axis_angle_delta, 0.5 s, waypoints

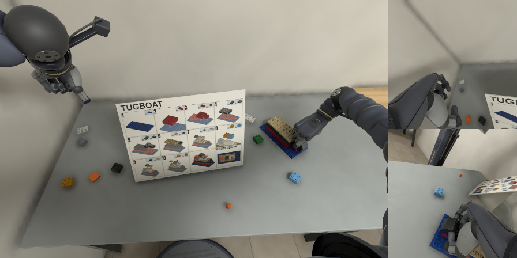R 460 -489 42, -1 0 -100, -39 92 0, 16, tips 17 26 104, 17 69 108, 6 45 63, -10 43 56, -22 42 51. L 513 236 343, 1 0 -100, -77 -63 0, 22, tips 16 -21 107, 17 -73 107, 6 -44 74, -10 -40 66, -21 -39 60. Base. Camera 120 -7 666, 60 -8 -79, -13 -99 0

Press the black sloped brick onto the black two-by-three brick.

right position: 0.1 0.1 0.1; rotation: 0.07 0.97 0.24 0.4; gripper: 2.0; thumb: 0.0 -0.4 0.2; index: 0.0 0.3 0.0; middle: 0.0 -0.1 0.1; ring: -0.1 0.0 -0.1; little: 0.1 -0.1 0.1
left position: 0.3 -0.2 0.0; rotation: -0.92 0.38 -0.10 0.6; gripper: 2.3; middle: 0.0 0.0 0.0; ring: 0.0 -0.1 0.0; little: 0.0 0.0 0.0
base: 0.0 0.0 0.0
